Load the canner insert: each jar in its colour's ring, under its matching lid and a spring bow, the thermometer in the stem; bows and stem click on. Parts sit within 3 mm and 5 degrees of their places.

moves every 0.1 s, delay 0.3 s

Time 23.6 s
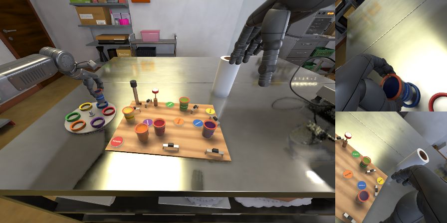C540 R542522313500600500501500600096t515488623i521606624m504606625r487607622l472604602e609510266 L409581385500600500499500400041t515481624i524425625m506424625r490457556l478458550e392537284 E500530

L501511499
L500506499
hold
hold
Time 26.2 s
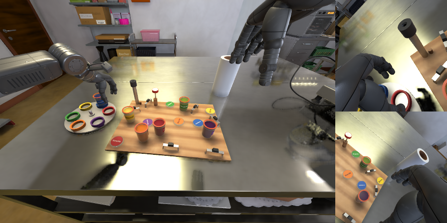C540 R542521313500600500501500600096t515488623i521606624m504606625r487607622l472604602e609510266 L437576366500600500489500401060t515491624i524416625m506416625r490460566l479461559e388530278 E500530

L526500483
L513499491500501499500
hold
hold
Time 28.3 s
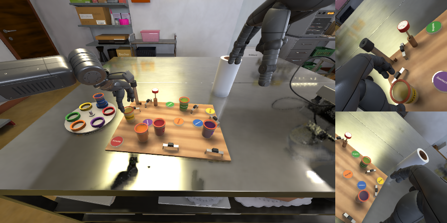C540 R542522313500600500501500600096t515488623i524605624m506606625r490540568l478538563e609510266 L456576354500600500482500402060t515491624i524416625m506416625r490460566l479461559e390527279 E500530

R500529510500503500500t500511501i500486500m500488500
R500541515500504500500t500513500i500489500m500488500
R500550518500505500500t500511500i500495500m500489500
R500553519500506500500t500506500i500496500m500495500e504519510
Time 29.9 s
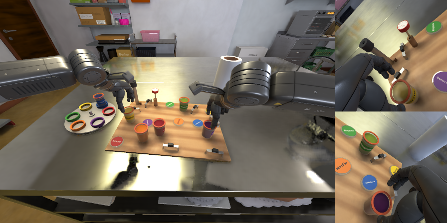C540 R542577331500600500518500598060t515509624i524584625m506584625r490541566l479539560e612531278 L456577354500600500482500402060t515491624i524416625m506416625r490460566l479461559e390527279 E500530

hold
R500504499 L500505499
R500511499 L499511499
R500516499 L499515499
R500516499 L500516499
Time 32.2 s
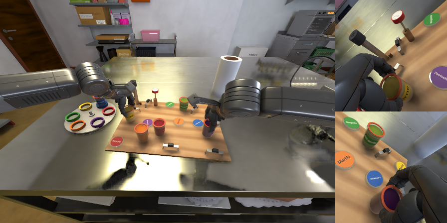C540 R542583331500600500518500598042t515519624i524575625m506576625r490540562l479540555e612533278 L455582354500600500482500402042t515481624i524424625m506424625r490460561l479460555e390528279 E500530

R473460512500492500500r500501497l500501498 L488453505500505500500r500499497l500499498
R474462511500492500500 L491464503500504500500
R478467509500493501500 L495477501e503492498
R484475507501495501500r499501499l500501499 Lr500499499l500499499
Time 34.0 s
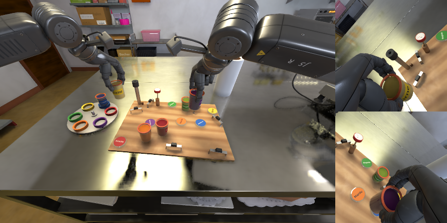C540 R525555339500600500501500600041t515519624i524575625m506576625r490543556l478542551e593521284 L449555357500600499474499403042t515481624i524424625m506424625r490458556l478458551e387521276 E500530

B500560500
B499561500
B499561501
B499559501
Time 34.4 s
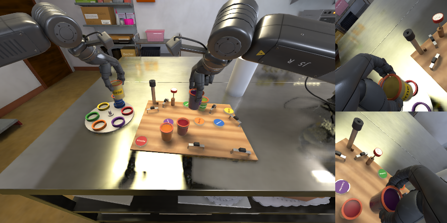C540 R525555339500600500501500600041t515519624i524575625m506576625r490543556l478542551e594521285 L449555357500600499474499403042t515481624i524424625m506424625r490458556l478458551e387521276 E500530

B499555500
B499549500
B499542500
B500533500
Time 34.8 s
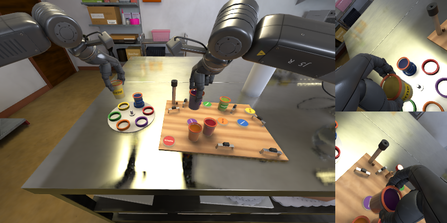C540 R525555339500600500501500600041t515519624i524575625m506576625r490543556l478542551e595521284 L450555357500600499474499403042t515481624i524424625m506424625r490458556l478458551e389521276 E500530

B500524500
B500514500
hold
hold
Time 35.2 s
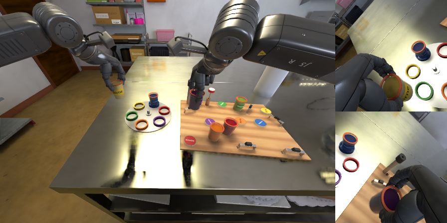C540 R526555339500600500501500600041t515519624i524575625m506576625r490543556l478542551e598521284 L450555357501600499474499403042t515481624i524424625m506424625r490458556l478458551e391521276 E500530

hold
hold
hold
hold
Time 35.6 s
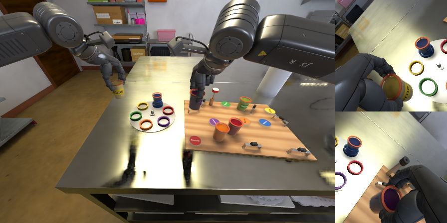C540 R526555339500600500501500600041t515519624i524575625m506576625r490543556l478542551e598521284 L450555357500600499474499403042t515481624i524424625m506424625r490458556l478458551e391521276 E500530

hold
hold
R493504501500497500500 L506503504500502500500
R483510504501494500500 L510510511500504500500
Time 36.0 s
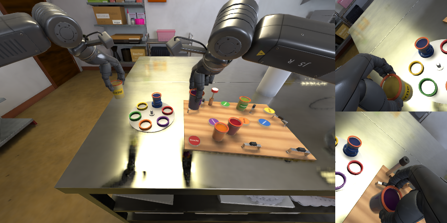C540 R525555339500600500501500600041t515519624i524575625m506576625r490543556l478542551e598521284 L449555357500600499474499403042t515481624i524424625m506424625r490458556l478458551e391521276 E500530

R471519509501491499500 L516518520501507501500
R463524512501488499500 L521524527501510501500
R457527513501486499500 L525527530501511501500
R457527512501486500500 L525528531501511501500
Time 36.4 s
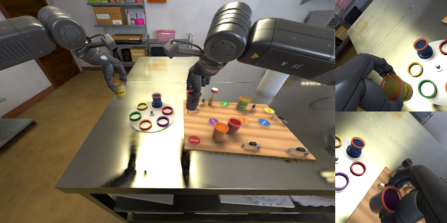C540 R521558341500600501495499600041t515519624i524575625m506576625r490543556l478542551e594523288 L452558361500600499470499404042t515481624i524424625m506424625r490458556l478458551e394523280 E500530

R458528511501487500500 L524528528502510501500e527517524
R463528510502488500500t502520496 L521528524502509501500e525518521
R476525506502492500500 L513525515501506501500e517515514
R489521503501496500500 L507519507e508512507
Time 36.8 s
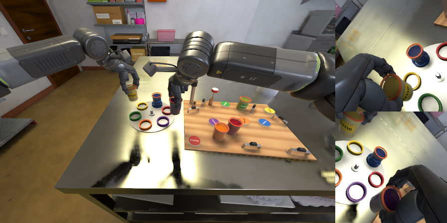C540 R504569346502600501477499597041t515519624i524575625m506576625r490543556l478542551e582529295 L462570373498600500456499410042t515481624i524424625m506424625r490458556l478458551e405530290 E500530

R497511500 L502509501e502506502
Le502503502
hold
hold
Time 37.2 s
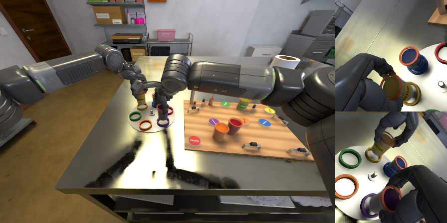C540 R495580349502600503467498594041t516519624i524575625m506576625r490543556l478542551e577533298 L466580379497600501450499414042t515481624i524424625m506424625r490458556l478458551e409534294 E500530

R501499499
L501499499
hold
R501498499
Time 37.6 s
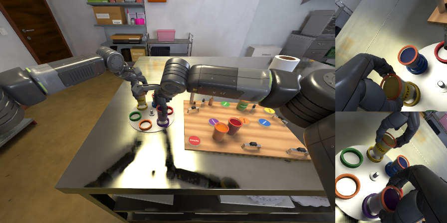C540 R494580349502600503467498594041t516519624i524575625m506576625r490543556l478542551e577534299 L466580379498600501450500413042t515481624i524424625m506424625r490458556l478458551e409534294 E500530

hold
hold
R502501500 L500500499501501500500
R502504500500500499500 L499503499
R502507500 L499507498501500500500
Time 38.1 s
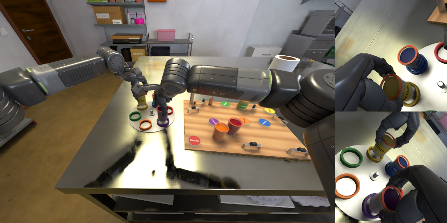C540 R495580349502600503467498594041t516519624i524575625m506576625r490543556l478542551e577534298 L466580379498600501450500413042t515481624i524424625m506424625r490458556l478458551e409535294 E500530

R501508499 L500509498
R501509498 L500510498
R501508498 L500509499
R500505499 L500505499
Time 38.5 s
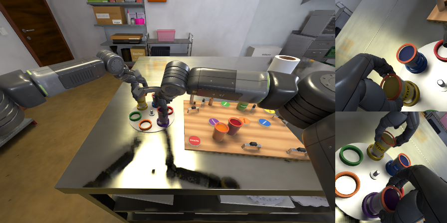C540 R495584350503600503467498594041t516519624i524575625m506576625r490543556l478542551e577535299 L466583379498600502450501414042t515481624i524424625m506424625r490458556l478458551e408536294 E500530

R500501499
hold
hold
hold
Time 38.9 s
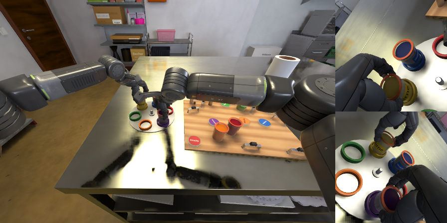C540 R495586350503600503467498594041t516519624i524575625m506575625r490543556l478542551e577536299 L466586379498600502450501414042t515481624i524424625m506424625r490458556l478458551e407537294 E500530

L501498499
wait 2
R501500499t501510498i499495499m500495499 Lt500490499i499505500m500505499
Rt500499500i500500501m500499500 L500499499t500501500i500501500m500501500
Ri500501500m500501500 Li500499500m500499500
R501499499t500499500i500502500m500502500 L501498499t500501500i500498500m500498500
Rt500499500i500502500m500503500 Lt500501500i500498500m500498500
R501497499t500498500i500503500m500503500 L501497499t500502500i500497500m500497500
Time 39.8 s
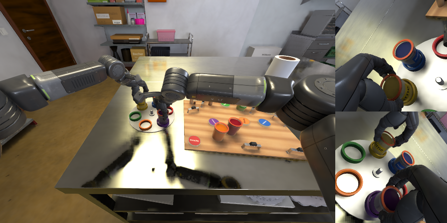C540 R495586350503600503467498594045t516516624i524576626m506576625r490543556l478542551e577536299 L466586379498600502450501414045t515484624i524423625m506423625r490458556l478458551e407538294 E500530

Rt500493500i500507500m500507500r500500503l500499501 L500497498t500507500i500493500m500492500r500500503l500501503
R500495499r500499504l500498505 L500497498m500493500r500501504
R500490499i499505500r500498507l500499504 Li500497500m500497500r500503505l501502506
R501482499t499498500l500499503 L501500499r500501505
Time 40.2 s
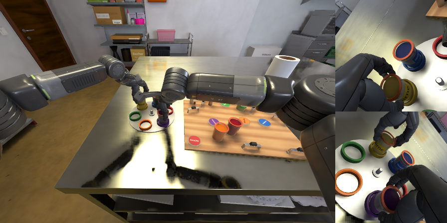C540 R495586350503600503467498594051t516514624i525580625m506581625r490543557l478541551e577536299 L466586379498600502450501414052t515486624i524419625m506419625r490458557l478459551e408537294 E500530

R507472500500502500500r500501503l500500502 Lr500500504l500500503
R515466502500504501500r500500502 Lr500499503l500500502
R530469506501508501500r500500502l501500502 Lr500500502l500500502
R544475510500512501500 L501497499r500500502
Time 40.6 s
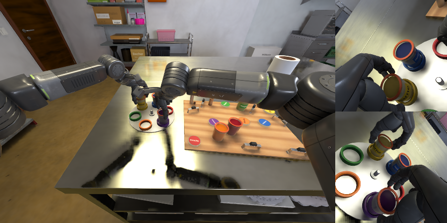C540 R496580350503600503468498595061t515509624i524584625m506585625r490541563l478540556e578533298 L466586379498600502450501414060t515491624i524416625m506415625r490460563l479460557e408538294 E500530

R551481512500515500500r500499501l500500502 L501490499
R554482513500515500500r500499501l500500502 L502480498e505490501
R553485512500515501500e524494486 L508472494500499500500e506485499
R554487512500516501500l501499501 L516470489500498500500e507483498
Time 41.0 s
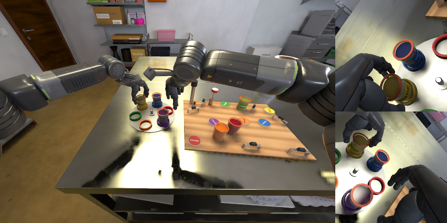C540 R511569354502600503483498598061t515509624i524585625m506585625r490541565l479540558e586529294 L466585379498600502450501414060t515491624i524416625m506415625r490460566l479460559e408537294 E500530

R553491511500516500500 L530481481500497500500e510484500
R555494512500515500500 L542492474500495500500e514485502
R555498513500515500500 L549499471499495499500e519485503
R555500513500516500500 L550499470500494499500
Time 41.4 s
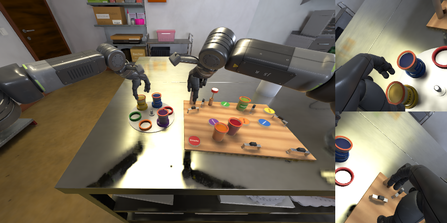C540 R533565359502600502505498600061t515509624i524585625m506585625r490540566l479539560e596528288 L472575376498600502452501412060t515491624i524416625m506415625r490459566l479460559e410531294 E500530

R554503512500516500500 L550500470500494499500
R553506512500515501500 L549500470500494500500
R552509512500515500500 L548500470499495500500e532487504
R551511512500515500500 L548499470499495499500e535488504
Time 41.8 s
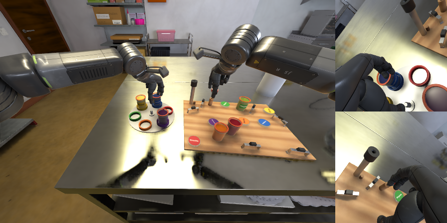C540 R555565364501600501526498596061t515509624i524585625m506585625r490540566l479539560e603529284 L492576364498600502459501409060t515491624i524416625m506415625r490459566l479460559e417524295 E500530

R552513512500516500500 L548500470499494499500e538489503
R552513512500516500500 L548499470500494499500e541490502
R550515511500515500500 L548500470500494499500e543491500
R546513511500513500500 L548499471500495499500e544494499
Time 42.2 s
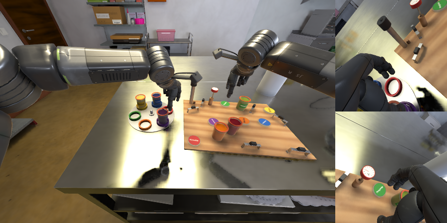C540 R577570370500600501546499589061t515509624i524585625m506585625r490540566l479539560e608533281 L512576352499600501466500406060t515491624i524416625m506415625r490459566l479460559e431519296 E500530

R537510508500511500500 L548499470499495499500e544503501
R525506505500508500500 L548499470499495500500e544513503
R512502502 L545500471499494500500e543525506
L543500473500495499500e541529505
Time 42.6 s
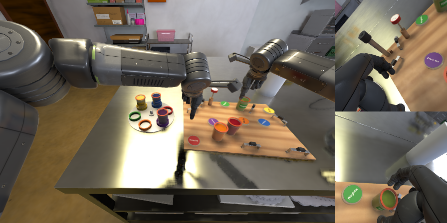C540 R596576374500600500562500578061t515509624i524585625m506585625r490540566l479539560e609536281 L532576340500600500474500404060t515491624i524416625m506415625r490459566l479460559e448516296 E500530

R498498500500500499500 L534500478500496499500e535524502
R498499499 L524500484500497499500e527513499
L512497491e515505497
hold
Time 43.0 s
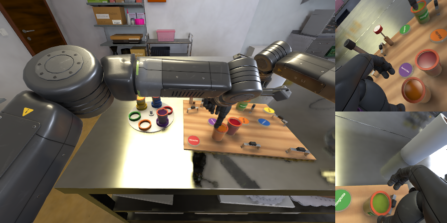C540 R599576375500600500565500576061t515509624i524585625m506585625r490540566l479539560e609536281 L549576329500600499481499402060t515491624i524416625m506415625r490459566l479460559e464525297 E500530

L499499499500500500500
hold
hold
hold
